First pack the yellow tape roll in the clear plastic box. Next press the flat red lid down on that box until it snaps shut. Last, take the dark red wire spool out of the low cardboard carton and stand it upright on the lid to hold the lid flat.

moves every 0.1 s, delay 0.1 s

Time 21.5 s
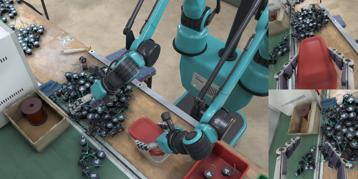C551 R450699386437578498563553557090e542598460 L510712365453570553576500566097e594607392

R485498505506492503500 L501512500
R478498507509488505500 L501511499
R472498509512484506500 L503507498
R468497511514482508500 L504503497
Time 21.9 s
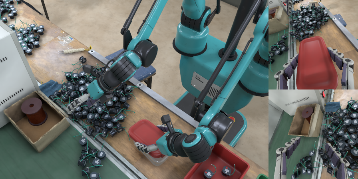C551 R445699387434575498555550566090e541598460 L510716364453570554576500566097e593609391

R465497512514481508500 L505501496501500500500
R464497512515480509500 L505501496502500501500
R463497512515480509500 L504503497504500503500
R463497512515480509500 L504504497505500505500
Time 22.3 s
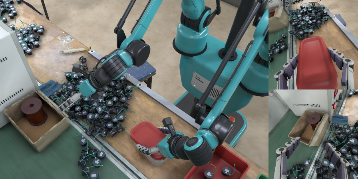C551 R434698391429570495536542583090e537600460 L511717363453569554575500566097e593610389

R463497511515480509500 L503506498506500506500
R463497512515480509500 L503506498507500506500
R464497512515480509500 L502506500507501506500
R464498512515480509500 L501506500507501506500
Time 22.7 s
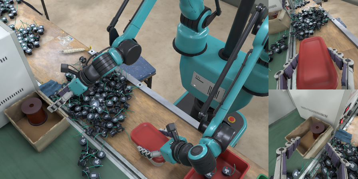C551 R422698394425565490512529595090e533601461 L512719362449563559575500566097e592613385

R464498512515480509500 L501507500
R464497511515480508500 L501508500
R466497511514481508500 L501508500501500501500
R469497510512483507500 L501508501
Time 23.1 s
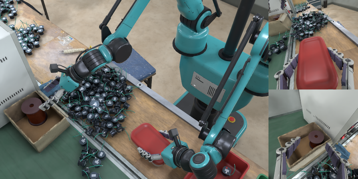C551 R409698398422560483486511599090e526604463 L512721362446557562576500565097e591618380

R476498508510487506500 L500508501
R483498505507490504500
R490498503 L500505500
L500501500
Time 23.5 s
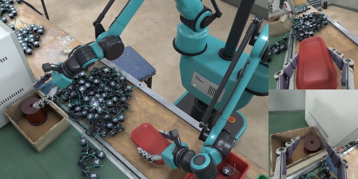C551 R403698401421558479474501597090e523605464 L512722362446555563576500565097e591619380

R499499500501499501500 L500497500
L501494500
R501498501 L501493500
L501493501
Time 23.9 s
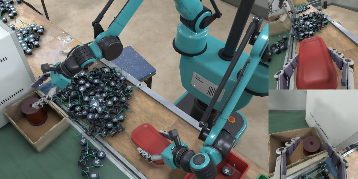C551 R402698400421557478473499596090e523605464 L512721362447557562576500565097e591618381

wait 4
R501498500
hold
hold
hold
R498501499 L501500501
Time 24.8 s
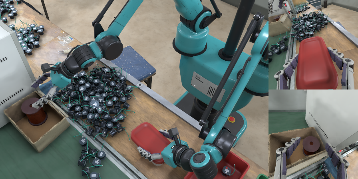C551 R402698401421557478473499596090e523605464 L512720362446557562576500565097e591617381

R494505498 L501501501501500501500
R489511496499500500500 L500502501
R485515495 L500502500
R485519495
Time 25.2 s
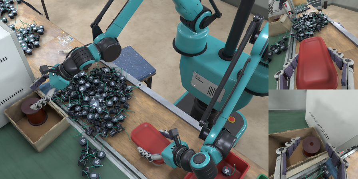C551 R400700400421557478473500596090e521607463 L512721362446556563576500565097e591618381

R487520495 L501500500
R492518497
R496515498
R499511500
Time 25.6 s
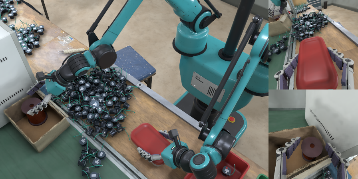C551 R395707398421557478473500596090e515613460 L512721362446556563576500565097e591618380

R500507500
hold
hold
hold
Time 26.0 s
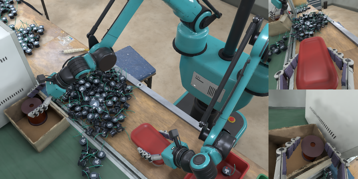C551 R395709398421557478473500596090e514614459 L512721362446556563576500565097e591618380

R501499501500500500460 L501499501500500500519
R501499501500500500460
R501499501500500500460
R500498500500500500460
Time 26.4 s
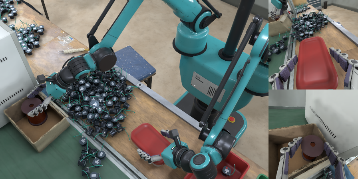C551 R395709398421557478473500596079e514614459 L512722362446556563576500565115e591618380

R500499500500500500490
R500499501500500500490
R500499501500500500490
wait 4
R500496500 L501493499
R500491500 L502487498
R501482500 L507477495
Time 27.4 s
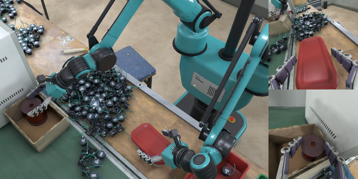C551 R395709398421557478473500596079e514614459 L512721362446556563576500565116e591618380

R502469499 L513469491
R505453497 L524462485
R509439496 L534459478
R512434493499499502500 L544462472
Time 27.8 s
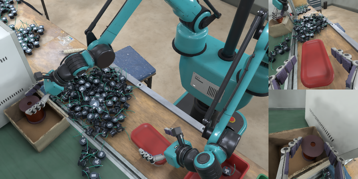C551 R395701397422558478473500596079e519609462 L516712359446556563576500565116e597612383

R517436491499498502500 L551466467
R527445489499496502500 L552472467
R538455487499494501500 L549476470
R552468485500491501500 L539482477
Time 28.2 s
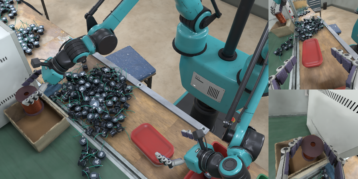C551 R399685395422558477471500596079e526603465 L529703350446556563576500565116e604609383

R562478483500489501500 L529486483
R569486482500488501500
R573491481499487501500 L509495496
R575494481499486501500
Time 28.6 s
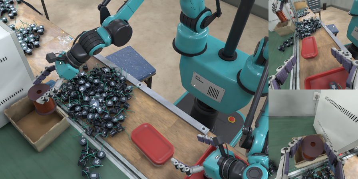C551 R416678389425558469461500592079e537596470 L539698343446556563576500565116e609607382

R575496481499486501500
R575498482500486501500
R575499482500486500500
R575501481500486500500
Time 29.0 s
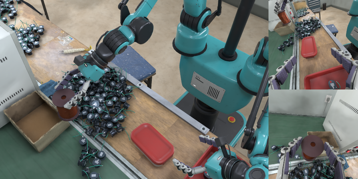C551 R439677383430557458448500586079e548591475 L540698343446556563576500565116e609607382

R575501481499486500500
R575503481499486501500
R575504482499486501500
R575505482500486500500
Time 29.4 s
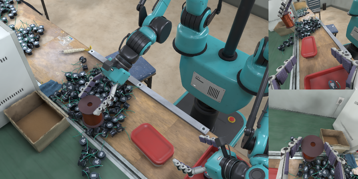C551 R462679376437558448436500577079e556589480 L540698343446556563576500565116e609607382

R574507482500486500500
R574509482499486500500
R572511483499487500500
R568513484499488500500
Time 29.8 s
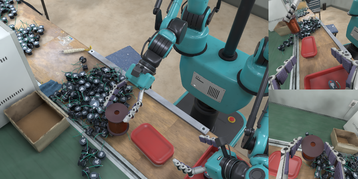C551 R485682370445558439426500567079e560588483 L540698343446556563576500565116e609607382

R563514486500490500500
R553514488500493500500
R542513491500495500500
R530510494
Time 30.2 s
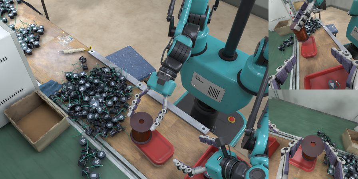C551 R505688364452558434419500558079e562588481 L540698342446556563576500565116e609607382

R519506497
R511502499
hold
hold
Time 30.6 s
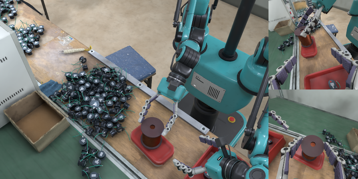C551 R512692362454558433417500556079e562589477 L540698342446556563576500565116e609607382

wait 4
R500495503 L500498502
hold
hold
R501495503
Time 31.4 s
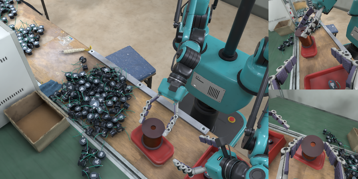C551 R513692362454558433417500556079e562589477 L540698342446556563576500565116e609607382

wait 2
R501497503
R501499502
R501502502
R501505502
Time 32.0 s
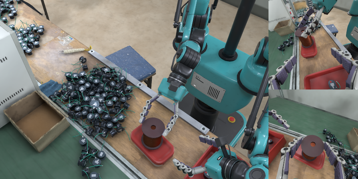C551 R513692362454558433417500556079e562589477 L540698343446556563576500565116e609607382

R501505503
R501506502499500500523
hold
R501500502
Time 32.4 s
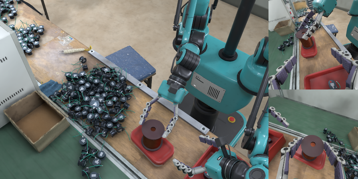C551 R513695362454558433417500556079e561590474 L540698343446556563576500565116e609607382

hold
hold
hold
hold
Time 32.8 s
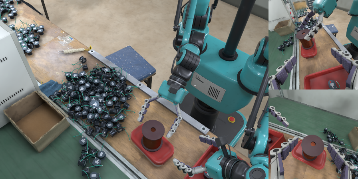C551 R513695362454557432417500556102e561590473 L540698343446556563576500565116e609608382

hold
R501495503
R502492505
R505485509
R508479514500500500506
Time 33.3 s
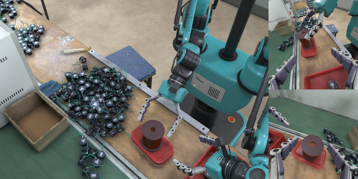C551 R513694363454557432417500556102e561590474 L540698343446556563576500565116e609608382

R512472520
R516467525500500500512
R518466527
R517468527499500501503
